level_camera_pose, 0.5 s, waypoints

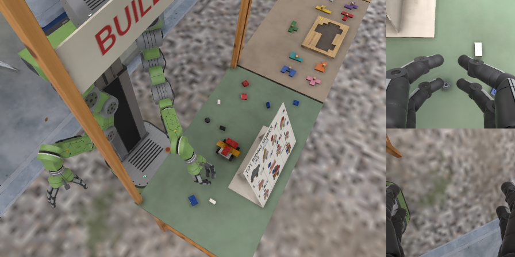R -560 1246 359, -1 94 -35, -74 -24 -63, 126, tips 18 -74 147, 18 74 147, -18 74 147, -18 -74 147. L 69 1304 447, 52 79 -33, -54 0 -84, 18, tips 18 17 146, 18 -17 146, -18 -17 147, -18 17 147. Base. Camera 1387, 0 87 48, 100 0 0
R360811340499594465426476437126t500500500i500500500m500500500r500500500 L517826362552579467446500416018t500500500i500500500m500500500r500500500 B500500500

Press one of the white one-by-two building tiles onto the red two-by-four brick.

R361811340499594465427475437126 L518826362552579467446500416018 B483473500
